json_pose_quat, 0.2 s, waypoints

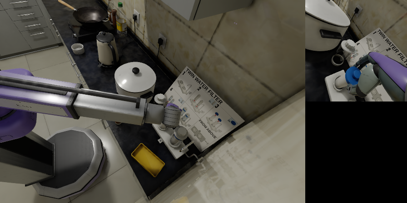R 740 -202 154, 0 0 -100, 69 73 0, 49, tips 15 14 122, 23 78 123, 6 78 123, -7 29 64, -17 31 57. Base. Camera 474 -479 812, 28 49 -83, 93 -35 12
{"arm": {"position": [0.740, -0.202, 0.154], "rotation": [0.000, -0.369, -0.929, 0.000], "gripper": 0.049, "thumb": [0.015, 0.014, 0.122], "index": [0.023, 0.078, 0.123], "middle": [0.006, 0.078, 0.123], "ring": [-0.007, 0.029, 0.064], "little": [-0.017, 0.031, 0.057]}, "base": [0.000, 0.000, 0.000]}

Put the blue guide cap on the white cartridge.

{"arm": {"gripper": 0.051, "thumb": [0.015, 0.013, 0.122], "index": [0.023, 0.079, 0.123], "middle": [0.006, 0.079, 0.123], "ring": [-0.008, 0.029, 0.064]}}
